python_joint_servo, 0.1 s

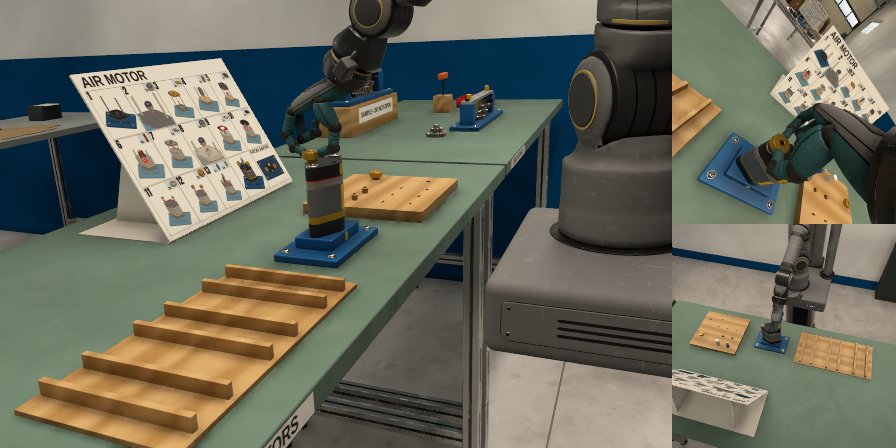R joints 59 -9 57 131 10 17 -1, 453 6 138, 1 0 -100, 99 -12 1, 11, tips 14 23 91, 15 55 92, 6 37 53. Torso joints 562. Base. Camera 50 783 306, 41 -86 -29, -91 -42 -5
arm.servo_j([1.030, -0.152, 1.002, 2.280, 0.181, 0.296, -0.021])
arm.gripper.move(0.011)
arm.move_thumb(0.014, 0.023, 0.091)
arm.move_index(0.015, 0.055, 0.092)
arm.move_middle(0.006, 0.037, 0.053)
torso.move(0.562)
base.move(0.000, 0.000, 0.000)

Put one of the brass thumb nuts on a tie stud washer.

arm.servo_j([1.415, -0.445, 1.423, 2.233, 0.162, 0.425, 0.523])
arm.gripper.move(0.000)
arm.move_thumb(0.015, 0.030, 0.088)
arm.move_index(0.016, 0.044, 0.087)
